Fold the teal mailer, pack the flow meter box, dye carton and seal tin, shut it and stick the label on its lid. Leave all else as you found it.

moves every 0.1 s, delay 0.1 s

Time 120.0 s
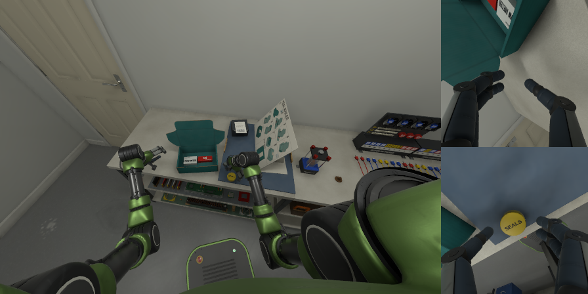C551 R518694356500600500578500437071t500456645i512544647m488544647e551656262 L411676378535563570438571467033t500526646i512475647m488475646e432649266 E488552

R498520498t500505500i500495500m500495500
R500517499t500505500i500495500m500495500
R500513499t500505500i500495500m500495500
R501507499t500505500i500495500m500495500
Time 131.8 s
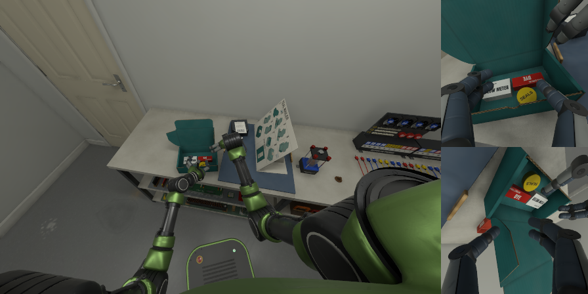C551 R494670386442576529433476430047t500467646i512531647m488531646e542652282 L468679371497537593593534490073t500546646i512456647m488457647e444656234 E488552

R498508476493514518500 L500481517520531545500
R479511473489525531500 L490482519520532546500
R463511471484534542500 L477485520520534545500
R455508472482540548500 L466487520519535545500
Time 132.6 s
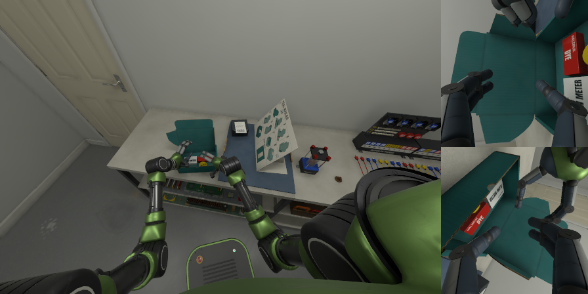C551 R476673370429530563459409497046t500467646i512531647m488531646e550656261 L452668384552518584491598485072t500546646i512456647m488456647e441654253 E488552

R474500488475544551500 L437497511513538544500
R478503490473543551500 L440498511512539545500
R483509493472542551500 L447498515511539546500
R487513496471541551500 L455496519510538546500
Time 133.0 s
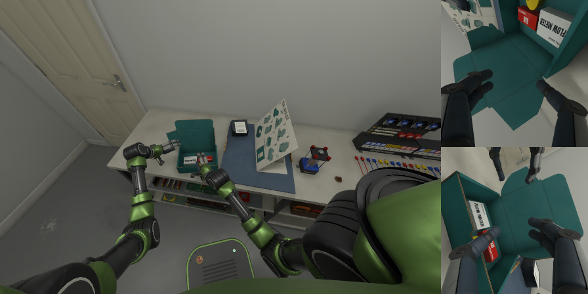C551 R468673367457518589529410532046t500467646i512531647m488531646e552656257 L430668387571541558441579517072t500546646i512456647m488456647e432648270 E488552

R490519500470541551500 L466494526509537545500
R493521503470539549500 L476492530508534543500
R496520505474532542500 L487491528506528536500
R498515505480524532500 L495492522504520527500
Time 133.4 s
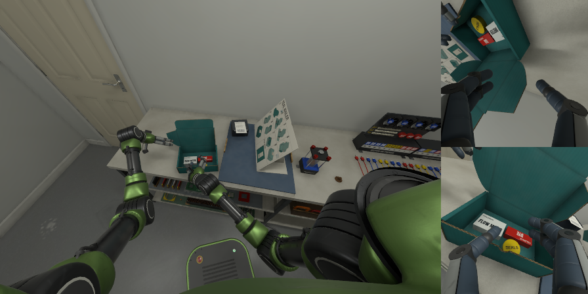C551 R465680367489536593587459527046t500467646i512531647m488531646e550656260 L418667396560572534425537555072t500546646i512456647m488456647e426638286 E488552

R500508503489514519500 L500495512503511515500
R500503500495506508500 L501497505502505507500
L501499499
hold
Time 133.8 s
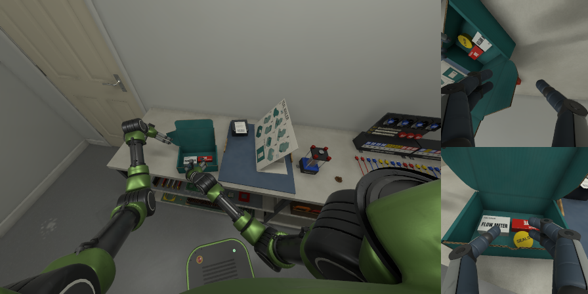C551 R464683368495547588597483515046t500467646i512531647m488531646e547656262 L416666400550582528428521566072t500546646i512456647m488456647e426633292 E488552

R501499499500500500500 L501499499
hold
hold
hold
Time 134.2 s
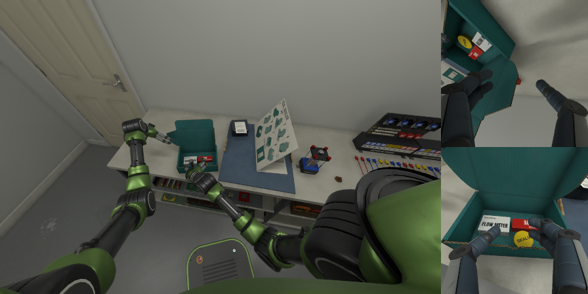C551 R464683368495547588597483515046t500467646i512531647m488531646e547656262 L416666400550582528428521566072t500546646i512456647m488456647e427633292 E488552

hold
R502500499 L502499499
hold
hold
R501499500
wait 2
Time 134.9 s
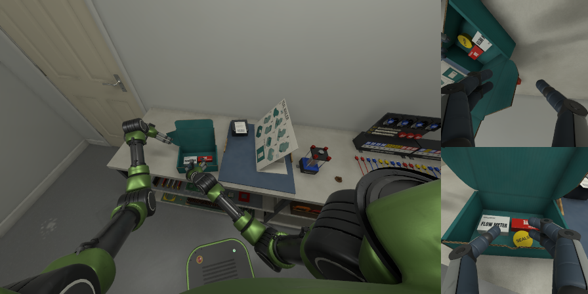C551 R465683369495547588597482515046t500467646i512531647m488531646e547656262 L417666401550582528428521566072t500546646i512456647m488456647e427634292 E488552

R501502499 L506500499
R501504499 L513500499
R501509499 L522501500
R502512500 L528502500
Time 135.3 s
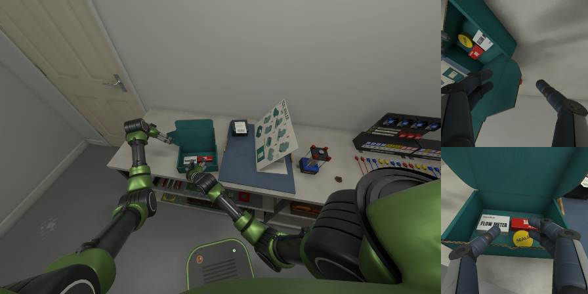C551 R465684369495547588597483515046t500467646i512531647m488531646e547656262 L419666401550582528428521566072t500546646i512456647m488456647e428634292 E488552

R502515500500501500500 L527502497
R501514500 L522501492
R500512499 L516501481500499499500
R501513499 L513502470500498498500
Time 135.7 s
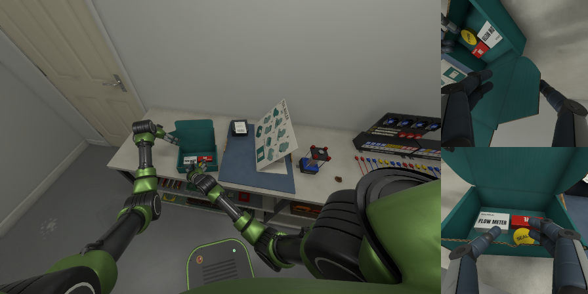C551 R465688369495546589598483514045t500469646i512531647m488531646e547656262 L428667399550582528428521566072t500546646i512456647m488456647e431636290 E488552

R502513499t500498500 L514504462501496497500
L516505460502495496500
Rt500496500 L524505466503493495500
Rt500494501 L532503476503493494500t500496500
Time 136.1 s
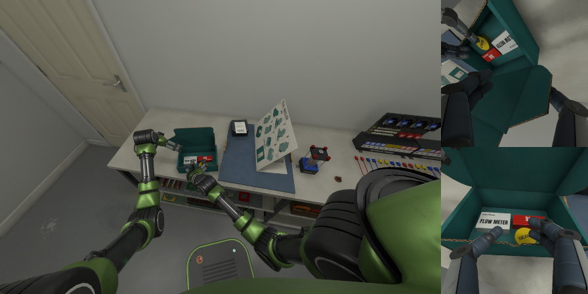C551 R464688370494546588598486514042t500472644i512531647m488531646e547656263 L433668387551580533425522562076t500549646i512456647m488456647e435644279 E488552

L540499493503492494500t500494500
Rt500493502 L543495508504493494500t500493500
Rt500492502 L539494521504493494500t500492499
Rt500492502 L532495528503494495500
